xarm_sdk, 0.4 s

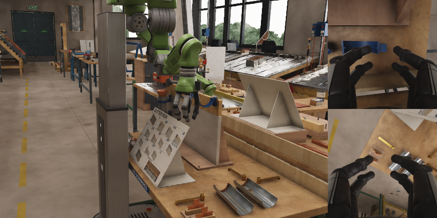R 31 -591 360, 0 0 -100, 82 57 0, 33, tips 18 -24 146, 18 25 147, -18 24 147, -18 -24 146. L 519 233 80, -28 12 -95, 5 99 11, 40, tips 19 28 146, 18 -28 146, -18 -27 147, -18 28 146. Base. Camera -481 -1612 647, 37 90 -22, 93 -38 2
right.set_servo_cartesian([30.5, -590.9, 359.6, -179.9, 0.1, 124.9])
right.set_gripper_position(223)
right.move_thumb(18.1, -24.4, 146.3)
right.move_index(18.4, 24.7, 146.8)
right.move_middle(-18.4, 24.1, 146.6)
right.move_ring(-18.4, -24.4, 146.5)
left.set_servo_cartesian([518.9, 233.2, 80.4, 173.1, -16.7, 179.1])
left.set_gripper_position(267)
left.move_thumb(18.9, 27.6, 146.1)
left.move_index(18.4, -28.0, 146.4)
left.move_middle(-18.4, -27.4, 146.6)
left.move_ring(-18.4, 27.6, 146.3)
base.move(0.0, 0.0, 0.0)

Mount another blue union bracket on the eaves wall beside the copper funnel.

right.set_servo_cartesian([30.2, -590.8, 359.6, -179.9, 0.1, 124.9])
right.set_gripper_position(222)
right.move_thumb(18.1, -24.5, 145.9)
right.move_index(18.4, 25.3, 146.9)
right.move_middle(-18.4, 24.4, 146.7)
right.move_ring(-18.4, -23.8, 146.4)
left.set_servo_cartesian([518.4, 233.1, 67.5, 172.8, -14.5, 178.6])
left.set_gripper_position(269)
left.move_thumb(18.9, 27.7, 146.2)
left.move_index(18.4, -28.3, 146.4)
left.move_middle(-18.4, -28.1, 146.1)
left.move_ring(-18.4, 28.0, 146.4)
base.move(0.1, 0.1, 0.0)
